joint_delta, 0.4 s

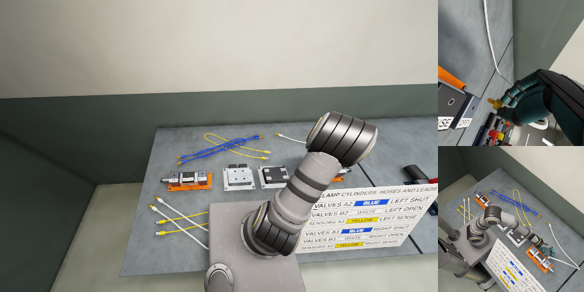R joints 33 26 -11 120 53 -33 -93, 337 -420 973, -38 -72 -58, 88 -48 2, 7, tips 15 28 104, 20 48 106, 4 48 105. Torso joints 581. Base. Camera 12 154 1543, 59 -3 -81, -6 -100 0

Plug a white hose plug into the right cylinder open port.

R505546486495455436518493t500515494i498490496m501494497 B500500500
